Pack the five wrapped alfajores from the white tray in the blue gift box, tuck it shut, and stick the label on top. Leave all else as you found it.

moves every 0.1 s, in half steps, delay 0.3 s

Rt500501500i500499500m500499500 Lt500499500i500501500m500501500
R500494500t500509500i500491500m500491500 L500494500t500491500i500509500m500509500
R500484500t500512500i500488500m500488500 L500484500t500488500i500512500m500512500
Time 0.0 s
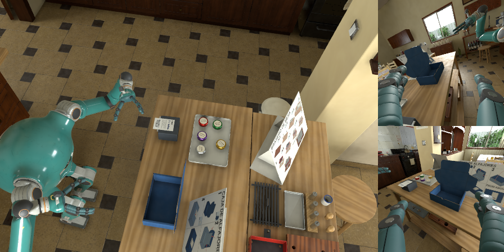C557 R406821365587532536540495408126t500425646i512574647m488574647e341856295 L435840483515507401408536488126t500575645i512426647m488426647e391901546

R500484500t500511499i500489499m500489499 L500484500t500489500i500511500m500511500
Rt500508499i500490499m500490499 Lt500492500i500511500m500511500
R500498500t500506500i500489500m500489500 Lt500494500i500511500m500511500
Rt500506500i500488500m500488500 Lt500494500i500511500m500511500
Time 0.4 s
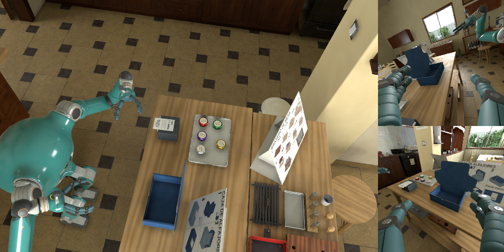C557 R406819365587532536540495408111t500435646i512563647m488563647e341854295 L436838483516507401408536488111t500565646i512436647m488436647e392900546

Rt500506500i500488500m500488500 Lt500494500i500511500m500511500
Rt500507500i500488500m500488500 Lt500493500i500504500m500504500
R500494500t500508500i500488500m500488500 L500494500t500492500i500504500m500504500
R498486501t500509500i500488500m500488500e493484499 L498484501t500492500i500504500m500504500e500486500
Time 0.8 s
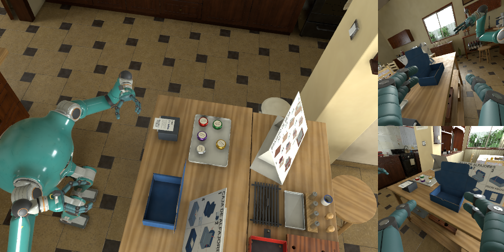C557 R406819365587532536540495408089t500444646i512550647m488550647e341853295 L436837483515507401408536488090t500557646i512449647m488449647e392899547

R498474501t500509500i500488500m500488500e489474501 L498474501t500501500i500502500m500502500e499476498
R497466499t500509500i500488500m500488500e489464501 L498466501t500493499i500509499m500509499e498466496
R500458500500500500500t500509500i500488500m500488500e487458502 L500458500500500500500t500497500i500501500m500501500e499460498
R500450500t500511500i500488500m500488500e487448500 L500448500e503452501
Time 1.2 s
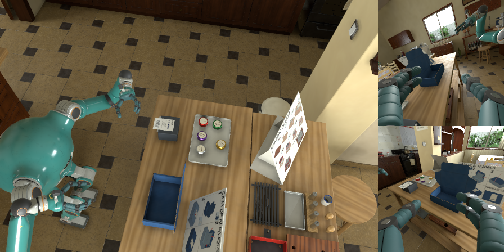C557 R406816366587532536540495408066t500453646i512536647m488536647e340852295 L435835483515507401408536488076t500548646i512455647m488455647e393898547

R498448501t500512500i500495500m500495500e487446500 L500448500t500499500e504450503
R498454501t500512500i500495500m500495500e489452501 L500454500i500499500m500499500e502454499
R500454500499500498500t500512500e489454501 L500454500499500498500e499456498
R500454500t500502499i500497499m500497499e489454501 L500454500e499456498
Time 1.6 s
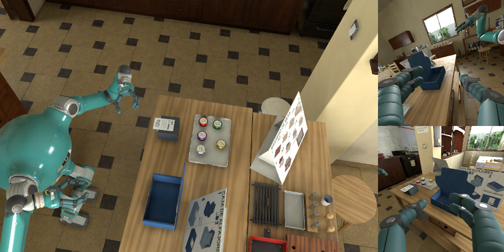C557 R406806366587532537540495408040t500465646i512522647m488522647e338842295 L435825483515507401408537488071t500545646i512457647m488457647e393889546

R500458500t500508498i500492498m500492498e491456500 L500458500e497458499
R500458500t500515495i500487496m500487496e492458502 L498458501e497458499
R499458498t500504501i500501501m500501501e491458500 L498458501e496458497
R497456499t500500501i500502501m500502501e489454501 L500456500e496456497
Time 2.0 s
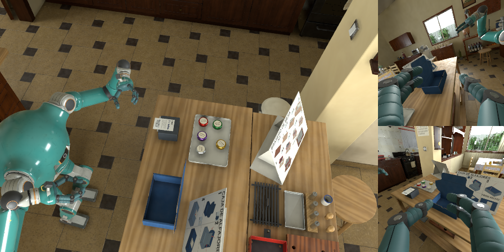C557 R405796366588531536540495409026t500475645i512518646m488518646e335831295 L435815483515507401408537488070t500544646i512457647m488457647e393879546

R498454501t500496502i500507502m500507502e487452502 L500454500e496454497
R498458501t500498501e487454502 L498456501e494454496
R498454501499500498500e485452501 L498454501501500497500e494452496
R498452501e483450502 L499454498e492452497
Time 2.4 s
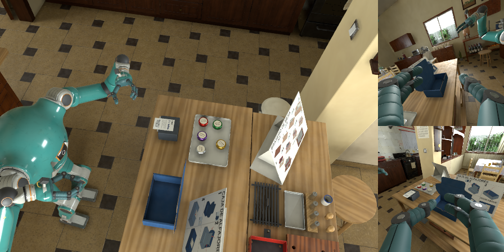C557 R405788366588531536540494409014t500483645i512514646m488514646e333822295 L435806483515507401408537488070t500544646i512457647m488457647e393870546

R499454498e481452503 L500456500e489452496
R497456499e481452503 L498456501e487452495
R498458501e478450504 L498456501e487452495
R500458500e475448503 L500458500e487452495
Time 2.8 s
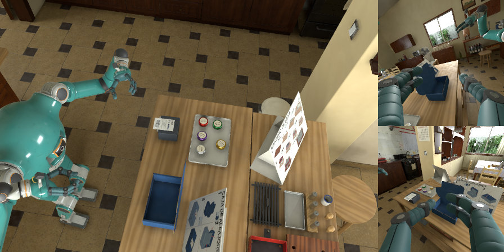C557 R405777366588531537540494409020t500481645i512517646m488517646e330811296 L434795483515507401408539488070t500544646i512457647m488457647e392859545

R500462500e473450504 L500462500e484454495
R502464499e470450506 L500464500e480454496
R504472498e467452505 L503472501e476456496
R505482497501502502500e467458505 L504484500501498502500e475464495
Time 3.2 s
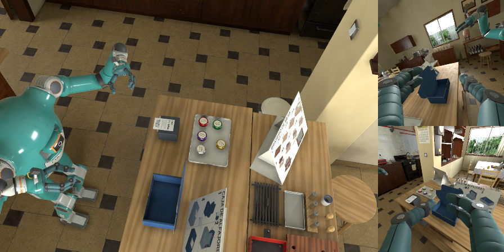C557 R404767366588531537540494409020t500481645i512518646m488518646e325800296 L434786483515506401408538488070t500544646i512457647m488457647e389849544

R508496498502502504500e478472504 L506496499500498504500e481478498
R508506498 L508506498e490492503
R506506499 L506506499501500502500
L500496500
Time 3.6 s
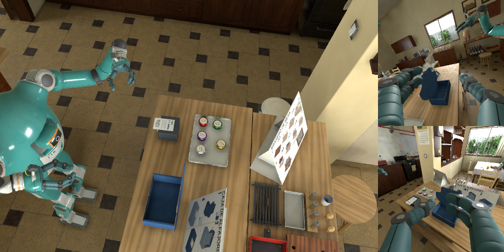C557 R405762366588531536540494409020t500481645i512518646m488518646e319790298 L434781483515507401408538488070t500544646i512457647m488457647e385839543

hold
L496494500500500500500
R498496501500500500500
hold
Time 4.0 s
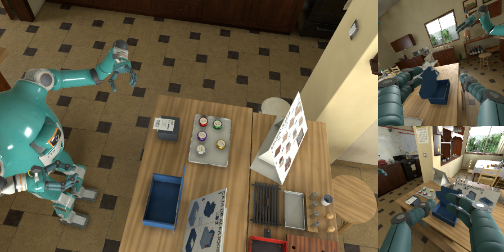C557 R407763365587532536540496408020t500481645i512518646m488518646e318789298 L436782482515507401408536488070t500544646i512457647m488457647e383839543

hold
hold
hold
hold
B502499499
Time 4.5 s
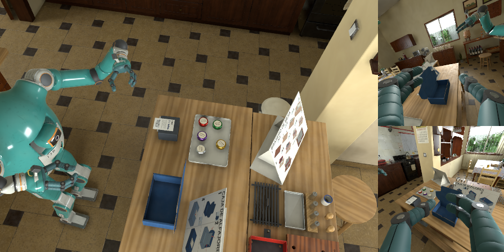C557 R406763366587532536540496408020t500481645i512518646m488518646e318789298 L436782482515507401407536488070t500544646i512457647m488457647e383839543

B510496492
B523490482
B537484472
B547480464
B552477459
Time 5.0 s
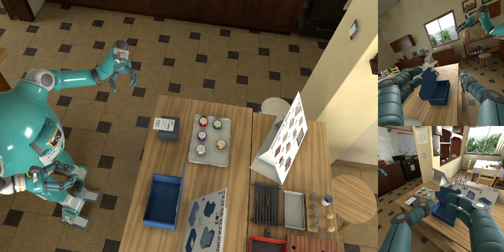C557 R406762363588532535538495408020t500481645i512518646m488518646e318789297 L437781480514507401407536489070t500544646i512457647m488457647e385838542

B553477459
B548479463
R496498500 B539483470
L497498504 B527488479
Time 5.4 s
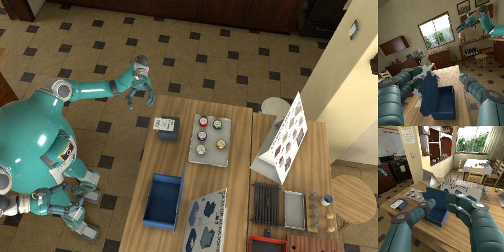C557 R417763341591532525528496404020t500481645i512518646m488518646e320789286 L460782453503507400407536500070t500544646i512457647m488457647e412838523

B513494490
hold
hold
hold
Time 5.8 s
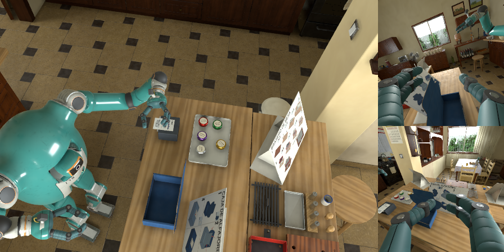C557 R423763322593532518520496402020t500481645i512518646m488518646e321789276 L475782431495508400407536508070t500544646i512457647m488457647e435838503

hold
hold
hold
hold
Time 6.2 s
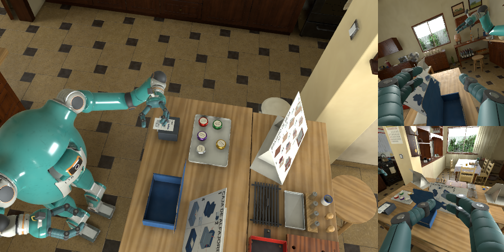C557 R421763324593532518520495402020t500481645i512518646m488518646e321789275 L474781432495507400407536507070t500544646i512457647m488457647e435838502

hold
hold
hold
R503502496
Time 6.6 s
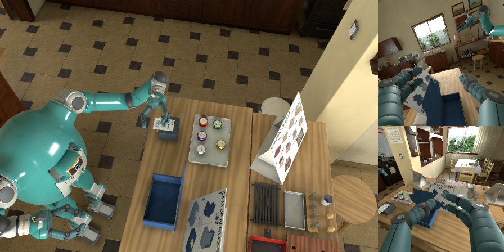C557 R422763323593532518520495402020t500481645i512518646m488518646e321789275 L474781432495507400407536507070t500544646i512457647m488457647e436838502

R513508489503500501500e510514497
R530520479505500502500e522528496
R547534468508500503500e536542496
R562552463509500505500e548556498
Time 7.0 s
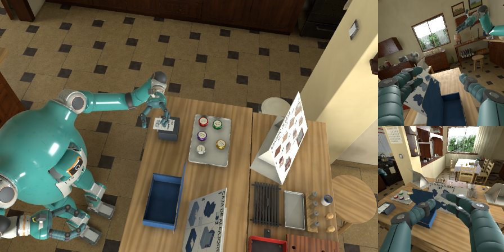C557 R422763323593532518520496402020t500481645i512518646m488518646e321789275 L474781432495507400407536507070t500544646i512457647m488457647e436838502

R577574466508500507500e562568503
R591592477505498511500e572570509
R600614495503496514500e580572516
R602626516499492516500e584572525
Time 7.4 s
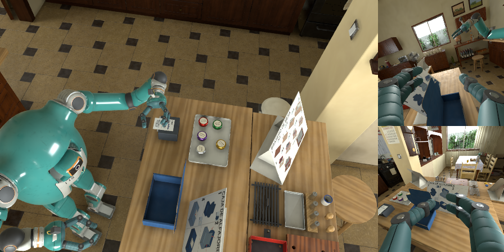C557 R433772316592534520521502402020t500481645i512518646m488518646e329798274 L474781432495507400407536507070t500544646i512457647m488457647e436838502

R598634541497488517500e586570533
R587628559493486517500e583560537
R574622573490486516500e576552541
R560606575488486512500e565540541
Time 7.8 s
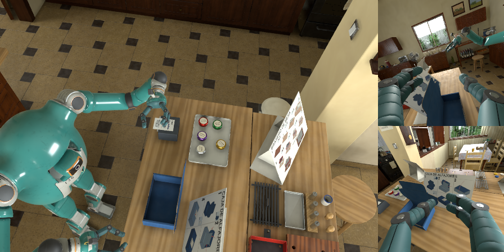C557 R454797317587543525525506403020t500481645i512518646m488518646e345813278 L474782432495507400407536507070t500544646i512457647m488457647e436838502

R543584568487486511500e552530537
R528562553490488507500
R516538532494494505500
R504514513
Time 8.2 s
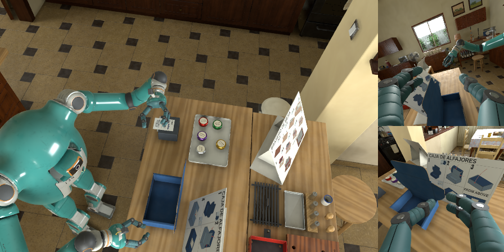C557 R469822332578554531535502406020t500481645i512518646m488518646e362824286 L474781432495507400407536507070t500544646i512457647m488457647e436838502

R499502503500500500500
hold
hold
hold
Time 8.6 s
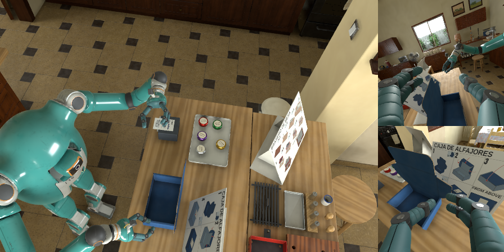C557 R472829338575558532539500408020t500481645i512518646m488518646e367827290 L474781432495507400407536507070t500544646i512457647m488457647e436838502

hold
L500498500499500503500
L499496498497500508500
L500494496495500512500
L500492496495500516500
L500490496493500521500
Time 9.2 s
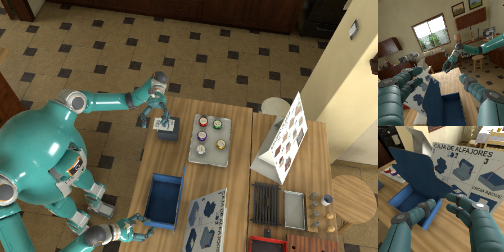C557 R472829338576557532539500408020t500481645i512518646m488518646e367827290 L474781432495507400407536507070t500544646i512457647m488457647e436838502

L499488494492500524500e495500507
L501486493489500528500
L502482495489500532500
L502482495487500538500
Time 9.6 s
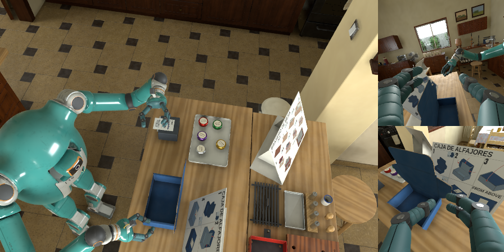C557 R472829338576557532539500408020t500481645i512518646m488518646e367827290 L474779431495502400403524506070t500544646i512457647m488457647e435839502

L501480493486502543500e495504507
L504480494485504546500e493504508
L504478496484504548500e494504505
L505474497481506552500e493504504
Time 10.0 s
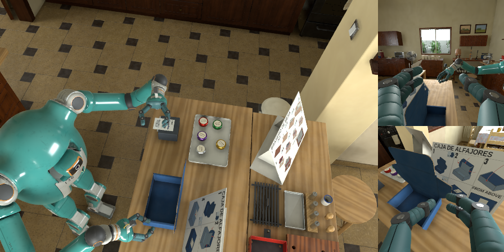C557 R472829338575557532539500408020t500481645i512518646m488518646e367827290 L475776430495493400400502505070t500544646i512457647m488457647e435839502

L509476496479508557500
L511476499479510562500
L513476500478512564500
L516476501476516568500
